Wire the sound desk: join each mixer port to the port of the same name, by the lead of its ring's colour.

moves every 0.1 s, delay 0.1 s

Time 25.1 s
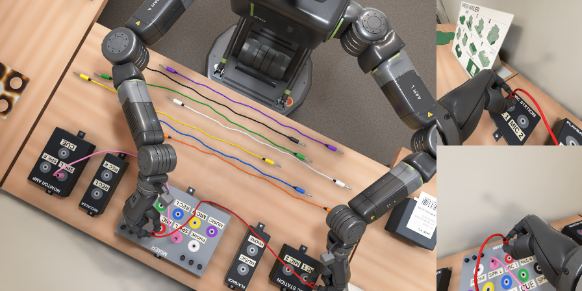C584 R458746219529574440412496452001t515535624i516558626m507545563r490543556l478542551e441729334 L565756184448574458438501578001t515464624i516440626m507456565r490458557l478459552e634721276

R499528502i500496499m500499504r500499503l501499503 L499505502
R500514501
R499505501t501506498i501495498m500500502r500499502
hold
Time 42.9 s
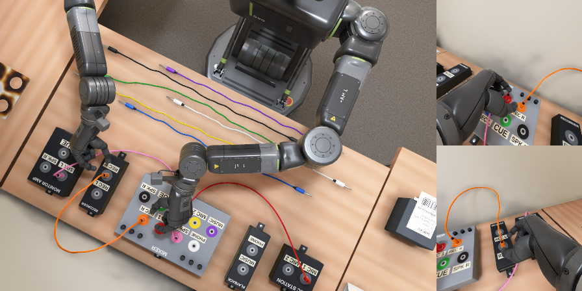C584 R419754265528578444413496451015t515526624i515568625m506544574r490540566l478539559e413719382 L461750227435572476469504595016t515474624i515431625m506455579r490460566l478461560e563719271

R524475524516494515500 L564463512499508477500m500502496
R526478524517493515500 L566467512498509475500m500500498
R529482523517492516500 L567473513498509474500m500500498e544472500
R530485523517492517500e502488493 L569477513498510474500e544473503
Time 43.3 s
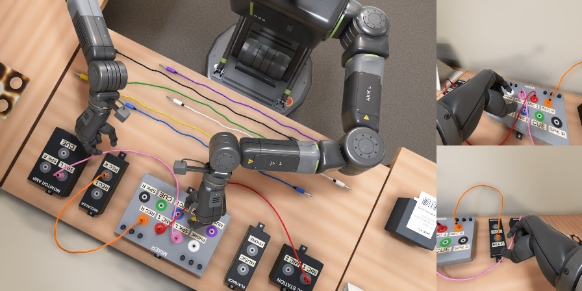C584 R426744275515591462418490444015t515526624i515568625m506544574r490540566l478539559e414711383 L485736232455587480481513597015t515474624i516432625m506457575r490460566l478461560e581706269

R532489523518493517500 L570482513498510473500
R532492523518493517500e512471483 L571486513498510473500
R533494522518493517500 L571491513498509473500
R533497523518493517500 L572495513499509473500e543488510
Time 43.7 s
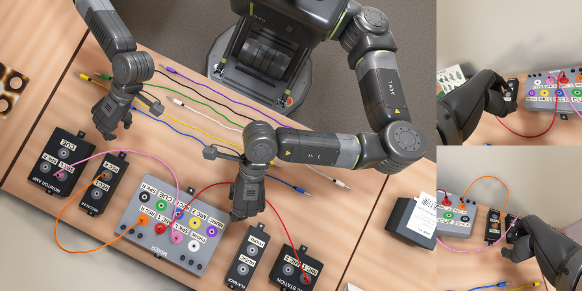C584 R437740285496599484427486433015t515526624i515568625m506544574r490540566l478539559e417704378 L512730237485597481499519598015t515474624i516432625m506456574r490460566l478461560e599697271

R534502523518493516500 L571500514499509473500e543492511
R533506523517493516500 L571505514498509474500e545498512
R533510522517493516500 L570511513498509474500e545505512
R533513522517493516500e525477470 L570515513498509474500e546509513
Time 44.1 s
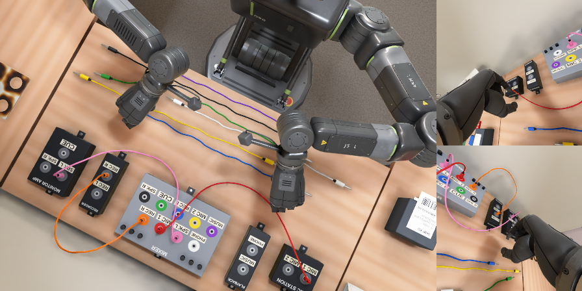C584 R448740295474596505437487423015t515526624i515568625m506544574r490540566l478539559e423694370 L541730243517596479517518597015t515474624i516432625m506456574r490460566l478461560e617695275

R533516522516494516500e532470469 L567521513499508475500e544513515
R532521522516494515500e539467468 L565527513498508476500e544519516
R530527521515494514500e545471465 L561536512498508477500e542525516
R527532519514494513500e549477462 L556543511498507479500e538529516
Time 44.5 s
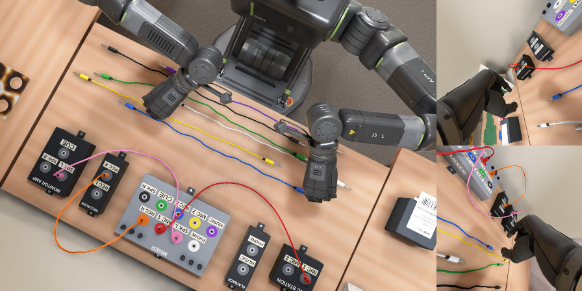C584 R460747305452585522447492416015t515526624i515568625m506544574r490540566l478539559e435683359 L569738248545586474534511593015t515474624i516432625m506456574r490460566l478461560e634700281

R522539517513495512500e546493458 L547552510499506481500e531531514
R518544514512496510500e539512455 L538558509499506483500e523530511
R512545510508497507500 L526558507500504488500
R507540506504498504500 L516552505500502493500
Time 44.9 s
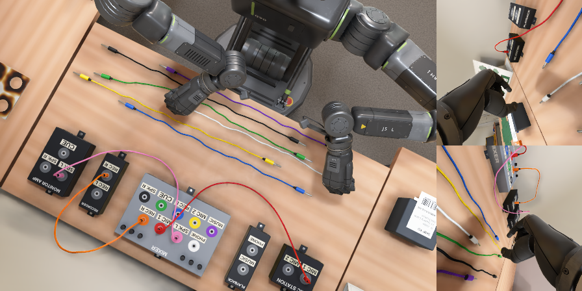C584 R469761312436570532454498411015t515526624i515568625m506544574r490540566l478539559e452679343 L589757251562571467544503590015t515474624i516432625m506456574r490460566l478461560e647711287

R503530504 L508539503
R501520503e499519488 L503526502
R500510502e497514494 L500513501
Re495508498
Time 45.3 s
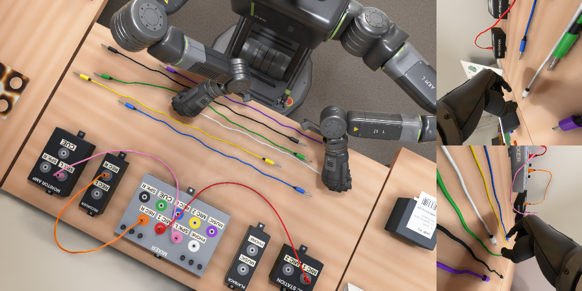C584 R471773313433566533455500410015t515526624i515568625m506544574r490540566l478539559e457688334 L594773252566567466546500589015t515474624i516432625m506456574r490460566l478461560e648718287

R500500501
hold
hold
hold
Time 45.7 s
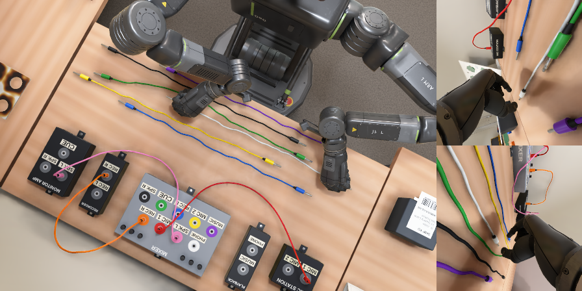C584 R471775313433567533455500411015t515526624i515568625m506544574r490540566l478539559e456690333 L594775252566567466546500589015t515474624i516432625m506456574r490460566l478461560e648719287

hold
R498500501 L498499501
hold
R498500502 L498499502
hold
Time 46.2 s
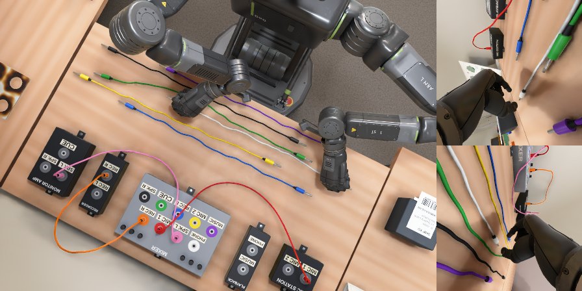C584 R470775313433567533455500411015t515526624i515568625m506544574r490540566l478539559e456690333 L593775252566567466546500589015t515474624i516432625m506456574r490460566l478461560e648719286

hold
hold
R500506500t500501500i500498500 L499505501
R501513500500500499500t501506499i501494499m500500499r500500499l501500499 L499512500t500495499i500504499m500500499r500500499l500500499
R501517500t500502500i500498500m500500501r499500500l501500500 L499517500t500498500i499502500m501500500
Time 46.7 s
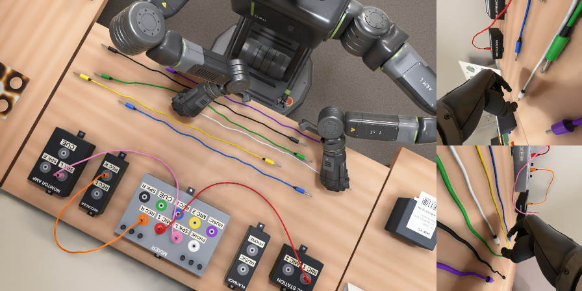C584 R470776313433567533455500410014t515526624i515567625m506544574r490540566l478539559e456691333 L593776253566567466546500589015t515474624i516432625m506456574r490460566l478461560e647719286

R500517500t500502500i500497500m499500500r500500499 L499517501t500498500i500501500m501500500e495503495
R500513501t500506499i500494499m500500499r500500498l500500499 L499513502t501495499i501505499m500500499r500500499l501500499e496502496
R500510501t500503500i500496500m500500501r500500501l500500501 L499508501t500497500i500504500m499500500r500500501l501500500e498500497
Rt500503500i500496500m500500501r500500501l500500501 L500504501t500497500i500508500
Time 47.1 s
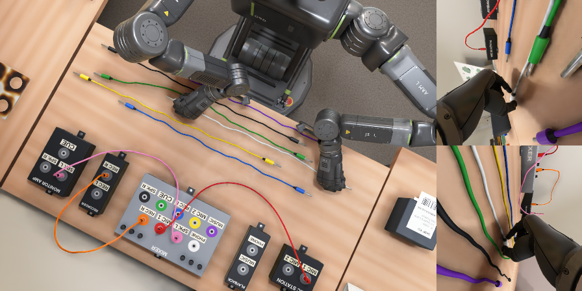C584 R471783313434567533455500411006t515532624i516561625m506544573r490540565l479539559e457696330 L593783252566567466546500589008t515469624i516436625m507457574r490460565l479461559e645720284

R499502501t500502501i500497501m500500501 Lt500498501i500501501
L501502501500500500500t500497500i500504500
Rt500504500i500497500 L501502501t500496500i500504500
Rt501504499i501496499 Lt501498499i501502499
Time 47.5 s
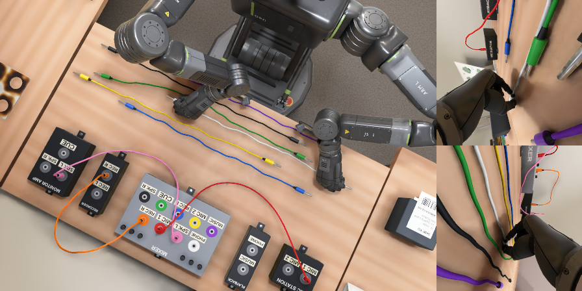C584 R471783313433567533456499410003t515533625i516559626m506544574r490540566l479539560e457696330 L592783252566567465546501589004t514467624i515439626m506457574r490460566l479461560e645720283

Rt501509497i502491496m500500497r500500497l500500498 Lt501493498i501508497m500500499r500500498l500500499
Rt502513496i503486495l501500497 Lt501488496i502513495m500500497r500500497l500500497
Rm500500497r500500497 Lt502487496i503516495
Rt501512496i502485495m500500497r500500497l501501497 Lm500500497r500500497l501500497
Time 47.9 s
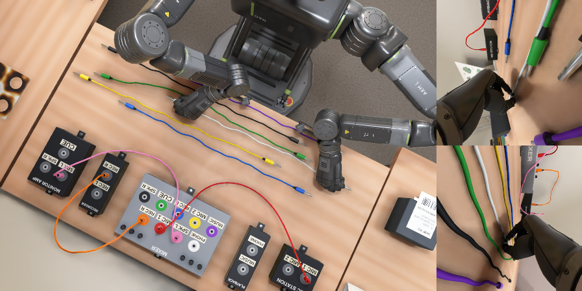C584 R471783313433567533455499410001t515535624i516558625m506544572r490540564l479539557e457696330 L592783252566567465546501589000t515463623i516440625m506456572r490460564l479461558e645720283

Rt501513496i502485495m500500497r500500497 Lm500500497r500500497l501499497
R501497502m500500497r500500497l500500498 L500498502m500500497
R502488501m500500497r500500497l500500498 L498492501m500500497r500500497l500500498
R503470497499501499500t502512496i503486495m500500497l500500498 L492479498501500502500i502514495m500500497l500500498
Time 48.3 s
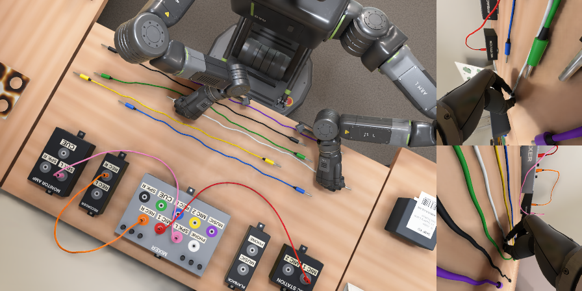C584 R471783313434567533455500410000t515535624i516557626m506544569r490540560l479540555e457696330 L592783252566567466546501589000t515463623i516441625m506456569r491460561l479460554e645720283

R505451492497502498500t501507498i501492497m500500497r500501497l500501498 L486463494501499504500t501491497i501511496m500500497r499500497l500500498
R507439485494503495500t501504499i501495499m500500497 L480452490501498507500t500496499i500506498m500500497l500499498
R507435477491504492500m500500499r500502500 L476446486502496511500r500499499l500499499e495478499
R507436467488506490500l500500501 L471444481503495515500i501505498r500498500l500499500
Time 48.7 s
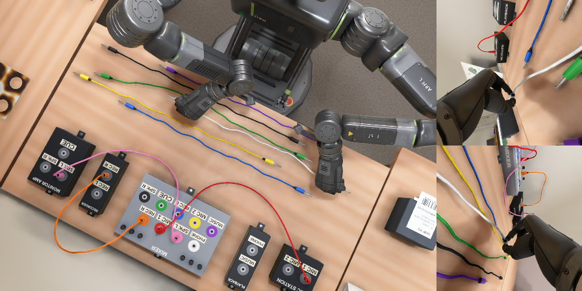C584 R473764308438572531453497412002t515534624i516558626m506544565r490541557l478541552e455686336 L587769249562572468544502590001t515465624i516442625m506456565r490460558l479460552e644716284

R506440459486507489500t501504499i501495498m500500502 L468445478503495517500
R505446451484507487500r500500502l500500502 L466449475503494520500e488480496
R504452446483508486500i500496498m500500502 L465452474503494522500e486480496
R503459441481509485500t500506498i500495498 L464456472504493524500
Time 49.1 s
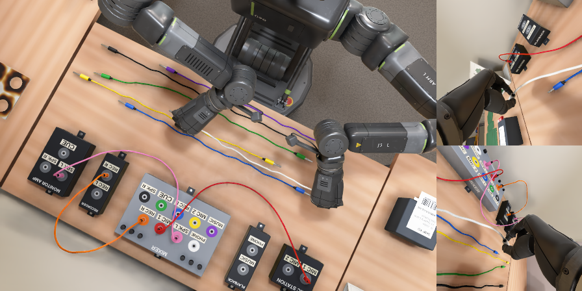C584 R477742291453586522444490418002t515534625i516557626m507544567r490542559l478540554e453677345 L574749239544586475536508593001t515465624i516441625m506456565r490458558l479459552e640708282

R502466438479510484500t501509497i501492497m500500499r499500499l501500499 L463460472504493525500m500500501
R502474435478510483500t501512496i502489496m500500498r499500498 L463466470504492527500t501492498i501507498m500499500r500499499
R501480433477510482500t501513496i502487496m500500497r500501497l500501498 L463472470504492529500t501491498i501508498m500499499
R501487432476511481500t501514495i502486495l500501498 L464479470505491530500t501490497i501510497r500499498l500499499
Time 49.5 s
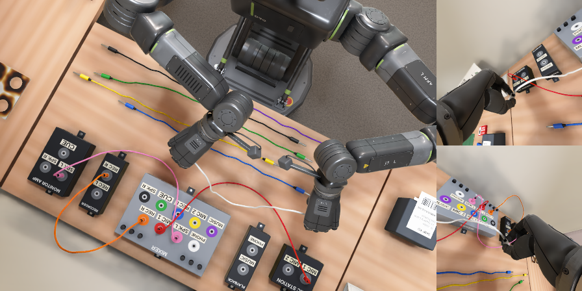C584 R479730265476597502430484430001t515535624i516557625m507544566r490542559l479541553e455678342 L558735228514598483522513597001t515464624i516441625m506456565r490458558l479459552e634703280

R500492432475512480500m500501498r500501498 L464484470505491531500t502489496i502512496m500500499e486503492
R500500433474512480500 L465491471505490531500t501488495i502513495m500500499
R500507435473512480500m500501499l500500499 L466498472504490532500
R501516438473512480500 L468508474505490532500t501488496
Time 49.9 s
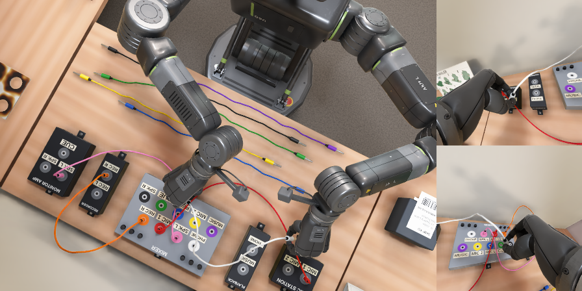C584 R481727237501596473416486448001t515535624i516557625m507545564r490543557l478542552e460686333 L543730215475596490504512599000t515464623i516442625m506455563r490457556l478458551e628704276

R501524441474512480500 L470518475505491532500
R501537448477511482500e514548476 L474532479504492528500
R501550455480509485500e513560477 L477546482503493523500
R501556470487506491500e510561483 L484552489502495514500
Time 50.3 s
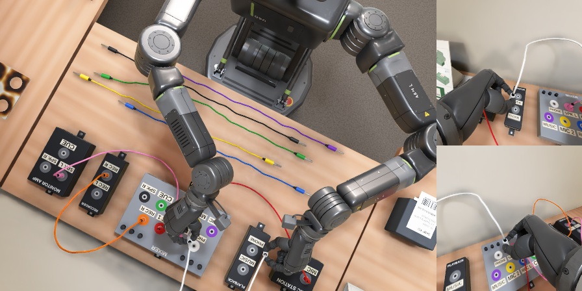C584 R482737213517580443407495465002t515535624i516557625m507545563r490543556l478541551e465701324 L531738205440579490488504599001t515464624i516442625m506455563r490457556l478458551e625713273

R501555485e508549489 L490551495501498507500
R501543496t501513496i502487495m500500499 L496539500i502511496
R502528500t501509498i502491497r500501499 L499526502t501492498i501507498m500500499
R501514502t500506498i501494498m500499500 L500513502t501495499i501505499m501500500
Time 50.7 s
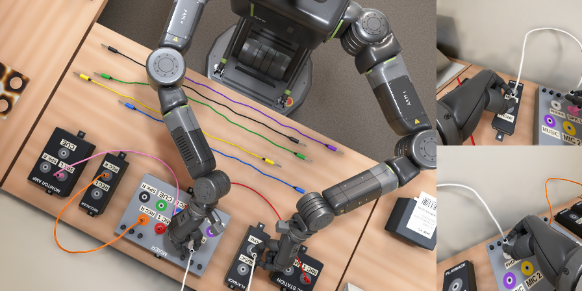C584 R482756206519575436405498469002t515535624i516557625m507545563r490543556l478541551e468719319 L527756202433573489485501599001t515464624i516442625m506455563r490457556l478458551e625722272

Rm500499501r500500501l501500501 L500505502m500500501r500500501l500501501
Rm500499502
Rr500499502 Lm500500502
hold
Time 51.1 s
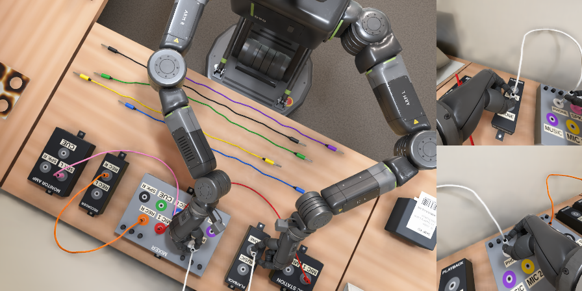C584 R482759206519575436405498468002t515534624i516557625m507544564r490543557l479541552e468721319 L527759203433573489485502599001t515464624i516441626m506455564r490457557l478459552e625724272

hold
hold
hold
R500498502
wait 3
R500500501499500499500 L501500501
R500502500 L501501501
R500504500498500499500 L501503501e500499500
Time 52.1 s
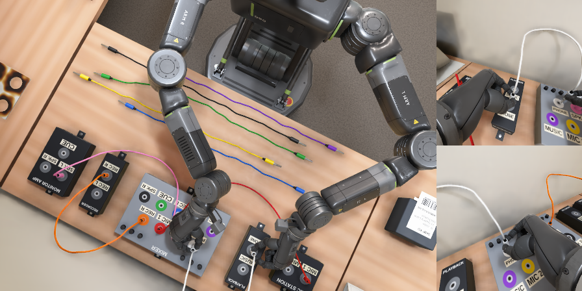C584 R483759206520574436405498468002t515534624i516557625m507544565r490542558l479541552e468721319 L527759203433574489485502599001t515464624i516441626m507455565r490457557l478459552e625724272

R499505501 L500505502499500501500
R499508503497500499500 L500507502
R499509504496500499500 L501509502
R499507504 L501505501500500501500
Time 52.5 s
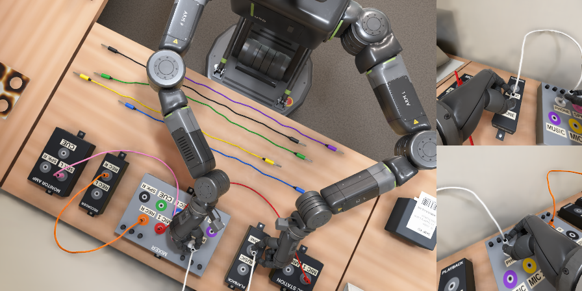C584 R483762206521572434405498469002t515534624i516557625m507544565r490542558l479541552e467723319 L527762203433573488485502599001t515464624i516441626m507455565r490457557l478459552e625725272

L500501501
hold
hold
R500502502499500500500t501510497i502490496l500500501 L499502502t500491497i501510497
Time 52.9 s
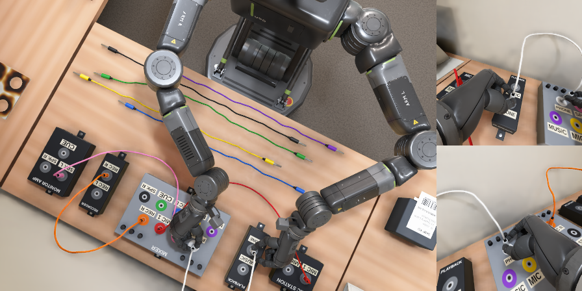C584 R482763207521571432405498469002t515534624i516557625m507544565r490542558l479541552e465724320 L527763203432572488485502599001t515464624i516441626m507455565r490457557l478459552e626726272

R500505502t501513496i502487495r500500499l500499500 L499506502t501488496i502513495m500500499
R499511502499500500500m500501499l500500499 L499511501r499500499l501499499
R499514502r500501498 L499514501t501486495i503514495m500500498
R500517501t501515495i502486495 L498516501t501483494i503517494
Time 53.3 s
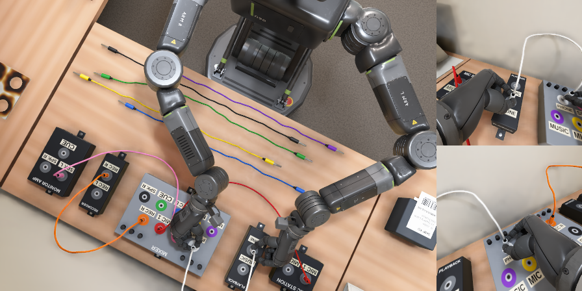C584 R482765207521570432405498469001t515534624i516556625m507545564r490542557l478541552e465725320 L527765203432572488485502599001t516464624i516442625m507455564r490457557l478458552e625727272

R500518500t501518494i503483493m500500499 L498518501t501480492i503519492
R500517499t501520493i503480492 L497518501t501478491i503523490
R500514499t501523491i504478490 L497515501t501475489i503525488
R501513498t501525490i501475488 Lt501473488i504528486
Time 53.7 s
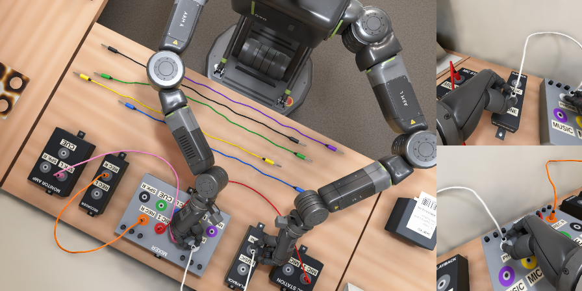C584 R482770207520570431405497469000t517536624i525556625m507545562r490543556l478541551e466728320 L527768203431571487485503599000t517463623i517442625m507455563r490457556l478458551e625729272

Rt502527488i495474487 Lt502474488
Rt502526488i501472485
Ri505472486
R500508497i505473486
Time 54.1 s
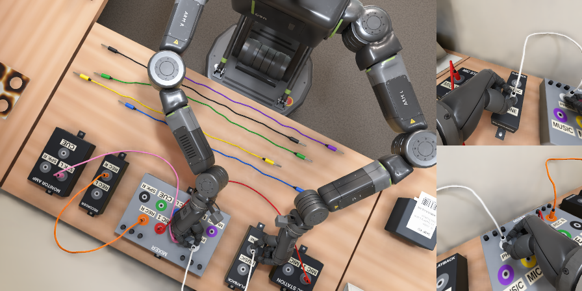C584 R482770208520569431405497469000t517538623i517556625m507545563r490543556l478541551e466729320 L527769203431571487485504599000t518462623i517442625m507455563r490457556l478458551e625730272

R500506497t501522491i504476488m500500501 L497512500t500486495i502515494
R500504497t499509497i502490495m500500502r499500503l500499501 L497507500t499500500i500501500
R500501497t498494501i499506500m500500506r500496506l501498506 L496503500t500501500i500499500e497495499
R500499497t498488501i499511500m499499507r500498505l500498505 L496498500t500502500i500499500
R499498498t498487501i499512501m499499507r500498506l500499504 L497492501t500501500i500499500
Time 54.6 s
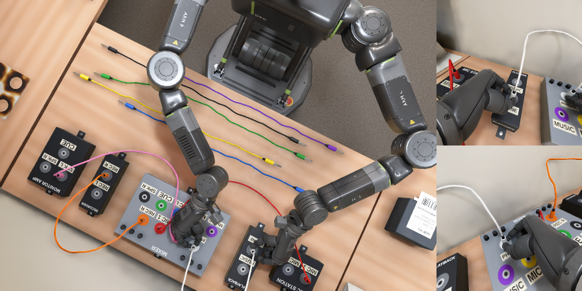C584 R483770207521570431405497469000t517537623i516558625m507544564r490542559l478540553e466728320 L527770203432572488485502599002t517464624i517440626m507455563r490457556l478458551e625730272

Rt498487502i499510501m499500506r500500504l500500503 Lt500501500i500498500
R496494503t497490501i499503500m500501506r500499503l501500504 L501492502t499507500i499493500m500501504r500500502l500502502
R495487506t497492501i500499500m500501507r500500502l501500504 L504488502t499509500m500501506r501503504l501502503
R491473514t498497500m500501507 L509479505t499507501m499500506r500502506l501502506
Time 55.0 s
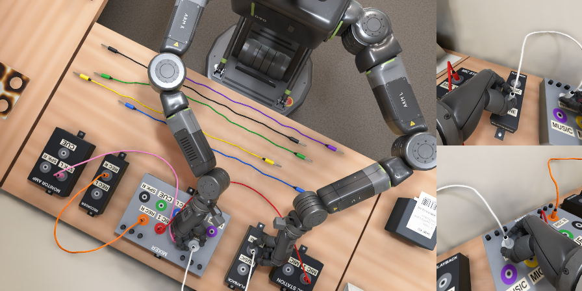C584 R483770207521570432405498469017t516524625i515570625m506542571r490540565l478539559e466728320 L527768202432572488485502599006t517468624i516437626m507455564r490457557l478459552e624728272

R487459525t500503500m499503506l501500500 L515468509t499503501i499498500m499500506r500501503
R483448537502499502500t501505500m499504505l500500499 L519461514499501497500m500500505r500500502
R481444547506496505500m499503504 L520459519498503491500t499500500m500501504r500500502l500500502
R478447553511494509500m500501500 L520463523498504485500m500500502e512477507
